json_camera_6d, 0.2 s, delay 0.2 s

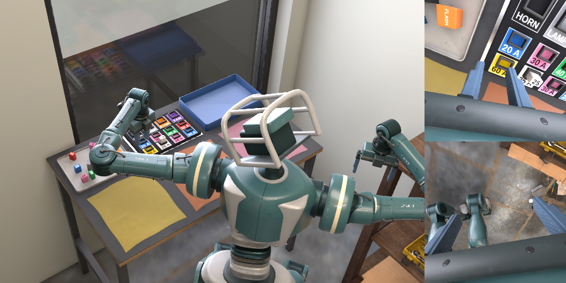R 564 112 1824, -4 71 70, 95 24 -20, 110. L -271 -10 2005, -3 71 70, 67 -51 54, 34. Base. Camera 1493, 3 -71 -70
{"right": {"position": [0.564, 0.112, 1.824], "rotation": [0.309, -0.661, 0.684, 0.950, 0.241, -0.196], "gripper": 0.110}, "left": {"position": [-0.271, -0.010, 2.005], "rotation": [-0.740, -0.490, 0.461, 0.672, -0.507, 0.540], "gripper": 0.034}, "base": [0.000, 0.000, 0.000]}

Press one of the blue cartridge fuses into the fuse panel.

{"right": {"position": [0.564, 0.112, 1.824], "rotation": [0.309, -0.661, 0.684, 0.950, 0.241, -0.197], "gripper": 0.110}, "left": {"position": [-0.339, 0.023, 1.969], "rotation": [-0.860, -0.374, 0.346, 0.509, -0.597, 0.620], "gripper": 0.034}, "base": [0.000, 0.000, 0.000]}
